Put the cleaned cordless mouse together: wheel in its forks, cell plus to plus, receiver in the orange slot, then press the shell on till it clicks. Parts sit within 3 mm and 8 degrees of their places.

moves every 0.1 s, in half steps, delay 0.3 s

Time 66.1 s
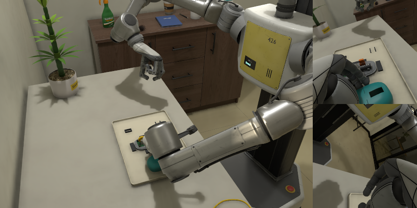C536 R486642485491593464595498469005t517535622i518567624m507546580r489544571e492577586 L499665404526596514551499414054t513485634i525415636m506415636r489415631e577588370

Lt502478496i499510498
Lt502478496i499513498m500509498r500504499
Lt501478496
Lt501479496
Lt501478496
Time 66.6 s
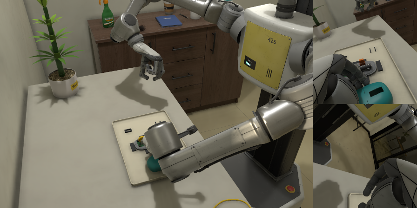C536 R486642485491593464595498469005t517535622i518567624m507546580r489544571e492577586 L499665404526596514551499414050t513482634i525417635m506415635r489415632e577588370

Lt501478496
Lt501478496
Lt501478496
Lt501478496
L500498500t501478496
Lt501478496
Lt501478496
Lt501478496
Lt501478496
L503490499501504503500t501478496
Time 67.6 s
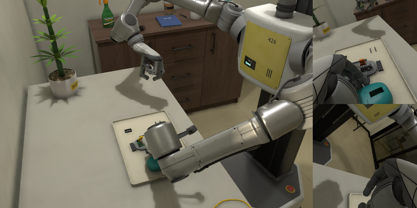C536 R486642485491593464595498469005t517535622i518567624m507546580r489544571e492577586 L499665404526596514551499414050t513483634i525418635m507416635r489416631e576588370

L502476501502508504500t501478496
L499468504503518507500t501478496
L500470507505534511500t501478496
L500474507507548514500t501478496
L500476507509556516500t501478496
L499474509506558516500t501478496
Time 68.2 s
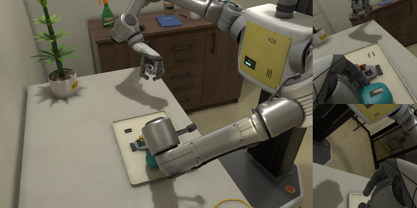C536 R486642485491593464595498469005t517535622i518567624m507546580r489544571e492577586 L499661404524596514544502410050t513483634i525418635m507416635r489416631e576587370

L499474509506558516500t501478496
L499474509504558515500t501478496
L499474509503558514500t501478496
L499474509503558514500t501478496
L499476509501560513500t501478496
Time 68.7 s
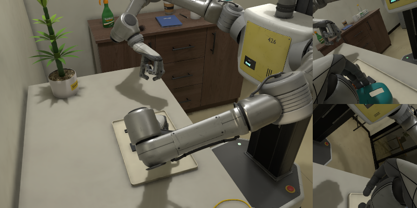C536 R486642485491593464595498469005t517535622i518567624m507546580r489544571e492577586 L497654406514598511489512401050t513483634i525418635m507416635r489416631e568590376

L498478511501560513500t501478496
L498480513498560513500t501478496
L497486515497560512500t500478496
L493488517497558512500t500478496
L492490519495558511500t500478496e470480552
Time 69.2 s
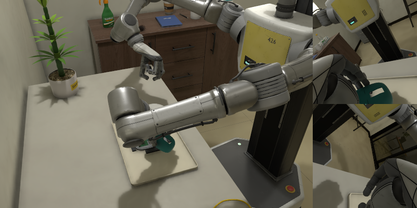C536 R486642485491593464595498469005t517535622i518567624m507546580r489544571e492577586 L496648408506600508437510423050t513483634i525418635m507416635r489416631e558590387

Re500496493 L492492519494560513500t500478496
L491496521492560512500t500478496
L491498521493558510500t500478496
L491500521492558509500t500478496
L491500521491558511500t500478496
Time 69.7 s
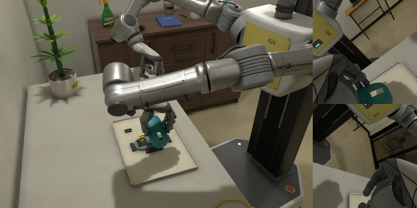C536 R486642485491593464595498469005t517535622i518567624m507546580r489544571e492577586 L493645413497600503405498469050t513483634i525418635m507416635r489416631e551583398

L492504519491560511500t500478496
L493506517489558509500t500478496
L494508516487558508500t500478496
L494510516487558508500t500478496
L496514514486558507500t500478496
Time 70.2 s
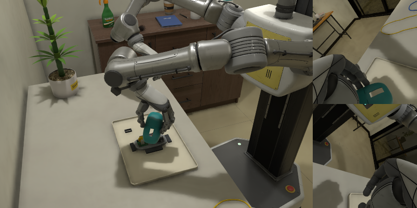C536 R486642485491593464595498469005t517535622i518567624m507546580r489544571e492576586 L489646417489599500402490519050t513483634i525418635m507416635r489416631e549575406

L497518512486558507500t500478496
L498518511483556508500t500478496e503474517
L499518509483554508500t500478496e502476518
L501516510485550504500t500478496
L499514509486542503500t500478496
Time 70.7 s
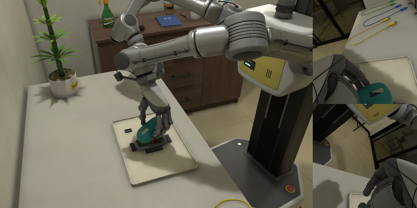C536 R486642485491593464595498469005t517535622i518567624m507546580r489544571e492576586 L486651422480598495433490573050t513483634i525418635m507416635r489416631e550568410

L499512504488532504500t500478496
L501510503493522503500t500478496
L503506502496512502500t500478496
Lt500478496
L503500499t500478496
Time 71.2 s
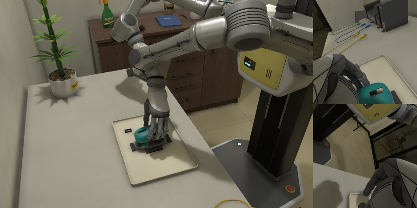C536 R486642485491593464595498469005t517535622i518567624m507546580r489544571e492576586 L485656424474596492467499594050t513483634i525418635m507416635r489416631e551562413

L501500498500500500500t500478496
Lt500478496i499511498
Lt500477496
Lt500477496
L503502499499500504500t500472494i499514497m500509498
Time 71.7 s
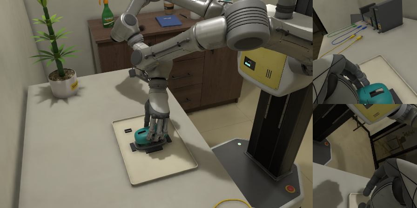C536 R486642485491593464595498469005t517535622i518567624m507546580r489544571e492576586 L485656424473596491471500596050t513483634i525418635m506416635r489415631e551562414

L504508498497502512500t501470493i499515497m500510498
L506516499498502513500t501470493
L506522499499500509500t501470493
L504524498t501470493
L501522498t501471493
L502518501t501471493
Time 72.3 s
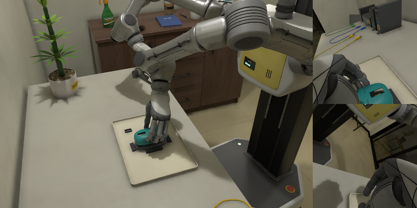C536 R486642485491593464595498469005t517535622i518567624m507546580r489544571e492576586 L485658424468594490472500596050t513483634i525418635m507416636r489415631e551562414

L504516501t500471493
L503518499t500471493
Lt501471493
Lt502470493i498516497
Lt502470494
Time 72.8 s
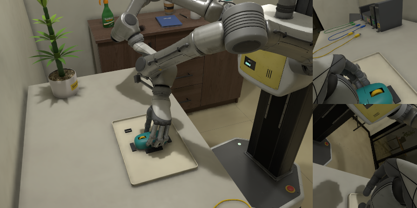C536 R486641485490593464595498469005t517535622i518567624m507546580r489544571e492576586 L485662423465593489471500596050t513483634i526418635m507415636r489415631e550565414

Lt502470494
Lt503465491i498518496m499512497r500505500
L502520501t503463490i498520496m499513497
L502522501t504462490
L502524501t504462490
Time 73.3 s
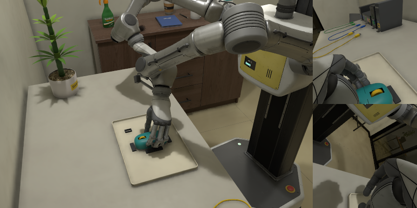C536 R486642485490593464595498469005t517535622i518567624m507546580r489544571e492576586 L485663423465593489471500596050t513483634i526419635m507415635r489415631e549565414

Lt504462490
L503524499t504462489
Lt504462489
Lt504462489
Lt504462490
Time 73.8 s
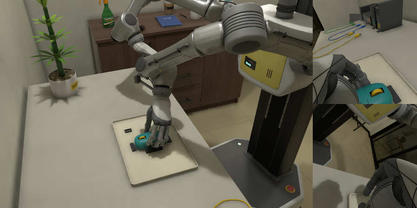C536 R486642485490593464595498469005t517535622i518567624m507546580r489544571e492576586 L485663423465593489471500596050t513483634i526419635m506416635r489415631e549565414

L502522501t502471494i498515497m500510498r500504500
L503512499t501490499i499505500m500503500r500501500
L503500499500500500500t500499500i500501500m500501500r500501500
L503498499t500500499i500499500m500499500r500499500
Lt500499500
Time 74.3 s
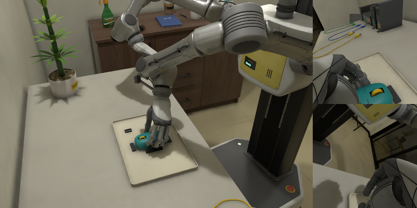C536 R486642485490593464595498469005t517535622i518567624m507546580r489544571e492576586 L485663423465593489471501596050t513483634i526419635m507416635r489415631e549565414

Lt500499500i500499500m500499500r500498500
Lt500501500i500497500m500497500r500497500
Lt500503500i500496500m500496500r500496500
R503500499 Li500496500r500498500
Lt499504500i500495500m500496500r500496500
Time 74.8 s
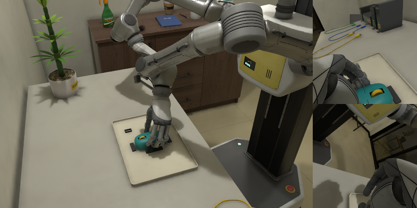C536 R486642485491593464595498469005t517535622i518567624m507546580r489544571e492576586 L485663423465593488471501596054t513486634i526417635m507414635r489414631e549565415

Lt500502500i499497500m500498500r500498500
Li499498500m499500500r500499500
Li499498500m499500500r500499500
Lt500502500i499497500m500498500r500498500
hold
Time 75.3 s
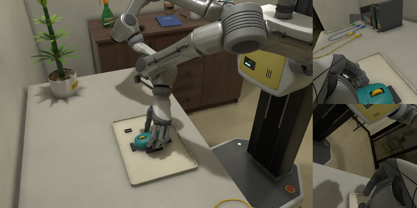C536 R486642485491593464595498469005t517535622i518567624m507546580r489544571e492576586 L485663423465593489471501596064t512490634i526411635m507409635r489408631e550565414

Lt500501500
L503496499
L503476499
L507454500
L519432503
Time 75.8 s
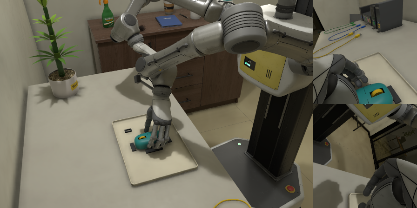C536 R486642485491593464595498469005t517535622i518567624m507546580r489544571e492576586 L485663423465593489471501596067t512491634i525408635m506407635r489407631e550565414

L533422505e533444493
L546428507e538444494
L552444508e536454490
L546458507e530466491
L535468504
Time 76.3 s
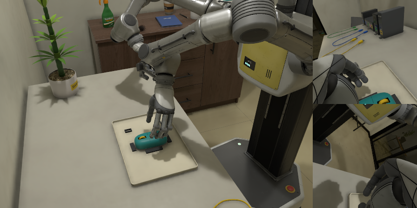C536 R486642485491593464595498469005t517535622i518567624m507546580r489544571e492576586 L489650424464593489471500596067t512491634i525408635m507407635r489407631e555555413

L521484502
L509494501
hold
hold
hold
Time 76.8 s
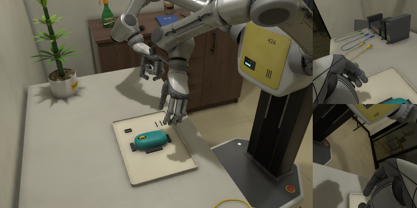C536 R486642485491593464595498469005t517535622i518567624m507546580r489544571e492576586 L498639426464593489471500596068t512491634i525408635m507407635r489407631e563545412

hold
hold
hold
hold
hold
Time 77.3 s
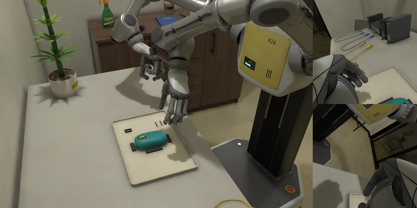C536 R486642485491593464595498469005t517535622i518567624m507546580r489544571e492576586 L499639426465593489471501596068t512491634i525408635m507407635r489407631e563545412

hold
hold
hold
hold
hold
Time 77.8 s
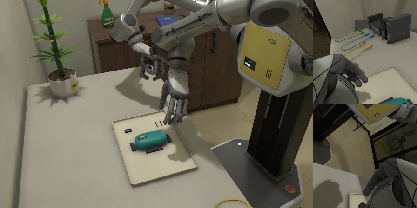C536 R486642485491593464595498469005t517535622i518567624m507546580r489544571e492576586 L499639426465593489471501596068t512491634i525408635m507407635r489407631e563545412

hold
hold
hold
hold
hold
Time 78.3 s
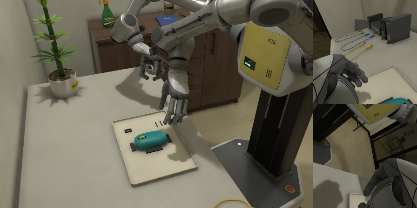C536 R486642485491593464595498469005t517535622i518567624m507546580r489544571e492576586 L499639426465593489471501596068t512491634i525408635m507407635r489407631e563545412

done
